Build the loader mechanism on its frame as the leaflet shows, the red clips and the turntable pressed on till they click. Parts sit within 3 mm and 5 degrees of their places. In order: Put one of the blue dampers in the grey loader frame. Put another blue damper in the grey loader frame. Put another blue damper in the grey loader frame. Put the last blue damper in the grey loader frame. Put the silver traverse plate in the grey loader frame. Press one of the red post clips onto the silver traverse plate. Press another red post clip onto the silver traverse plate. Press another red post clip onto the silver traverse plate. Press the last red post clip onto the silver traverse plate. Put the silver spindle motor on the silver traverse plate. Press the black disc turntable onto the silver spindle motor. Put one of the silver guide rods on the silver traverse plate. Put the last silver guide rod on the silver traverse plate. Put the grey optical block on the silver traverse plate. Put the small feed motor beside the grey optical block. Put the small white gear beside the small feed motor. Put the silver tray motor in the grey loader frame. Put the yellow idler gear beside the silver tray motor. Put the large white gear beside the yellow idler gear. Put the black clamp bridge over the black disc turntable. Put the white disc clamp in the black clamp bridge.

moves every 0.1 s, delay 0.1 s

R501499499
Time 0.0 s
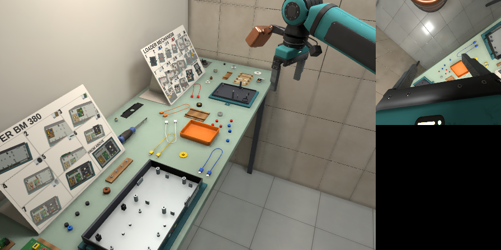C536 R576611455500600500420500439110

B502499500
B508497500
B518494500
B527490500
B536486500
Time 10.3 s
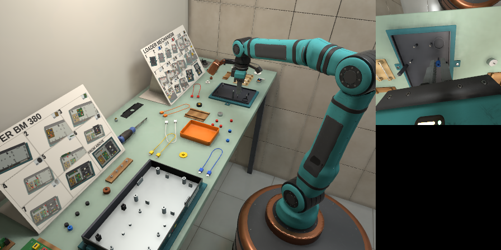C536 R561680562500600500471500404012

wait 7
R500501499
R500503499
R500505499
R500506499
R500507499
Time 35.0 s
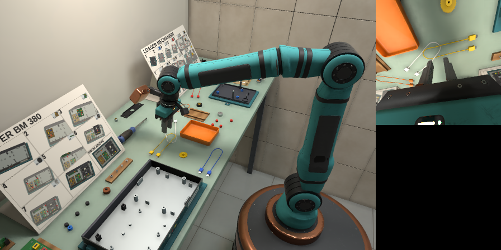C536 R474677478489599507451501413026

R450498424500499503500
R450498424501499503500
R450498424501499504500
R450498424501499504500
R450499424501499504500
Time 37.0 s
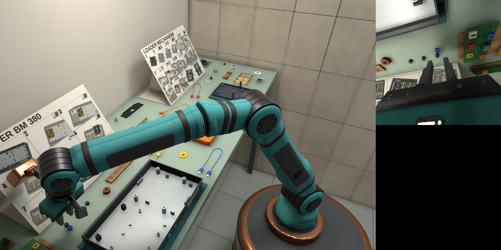C536 R408679376478597512455500411026

hold
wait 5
R502498501
hold
hold
R501498500
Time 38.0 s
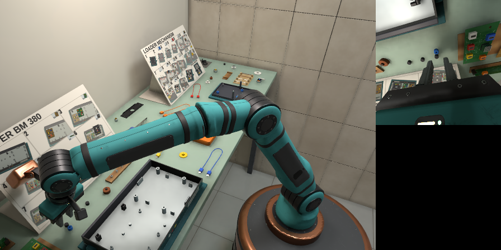C536 R408680376477597511455500411026

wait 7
R503505500
R504512500
R504521500
R504525500
R503523500
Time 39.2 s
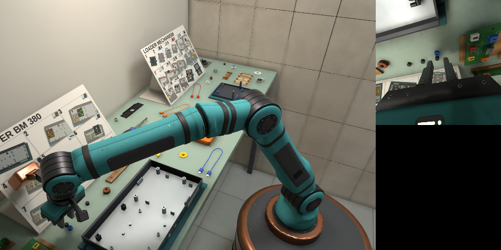C536 R409683376477597511455500411026

R503517500
R502510500
hold
hold
hold
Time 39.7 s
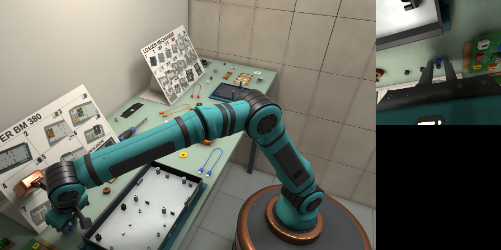C536 R409690376477597511455500411026

hold
R501498500500500500474
hold
hold
hold
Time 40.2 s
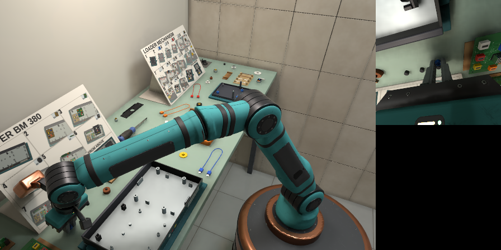C536 R409690376477597511455500411014

R502497500
R502490500
R503480501
R506468508
R513462518
R524467536
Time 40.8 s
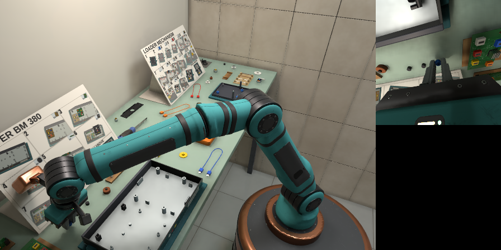C536 R410685377477597511455500411014

R535477552
R544488565
R549494572
R551497575
R551497576501500500500
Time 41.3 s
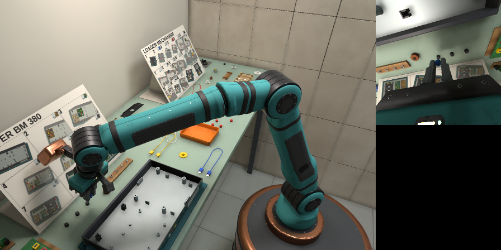C536 R423678399477597511455499411014

R551498576
R552498577
R552498577
R552497577
R552497577
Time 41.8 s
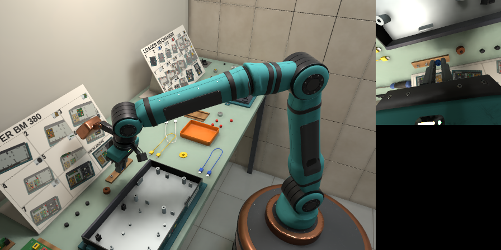C536 R442677428477597511455500411014

R552497577
R552498577
R552498577
R552498577
R551497577
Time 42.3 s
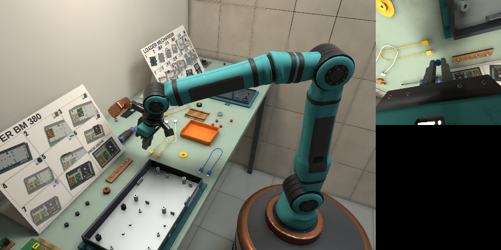C536 R460677458477597511455500410014

R551497577
R551497577
R552498578
R552497577
R552498578
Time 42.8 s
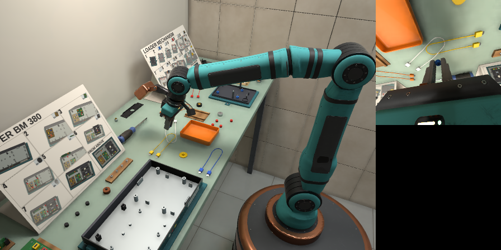C536 R479677488477597511455499410014

R551497577
R551498578
R551497578
R551498578
R551498578
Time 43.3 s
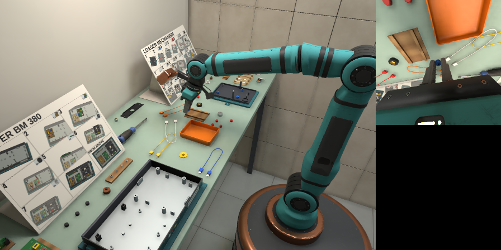C536 R498676518477597511455499410014

R551498578
R551497578
R552497578
R552497578
R552498578
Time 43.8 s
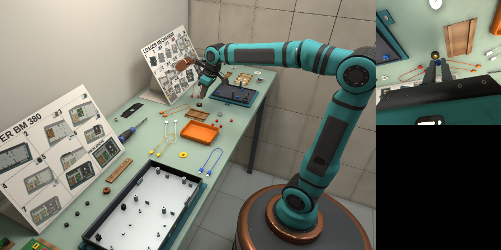C536 R516676548476597511455499410014

R551498578
R551498578
R550498577
R546500571
R539503560
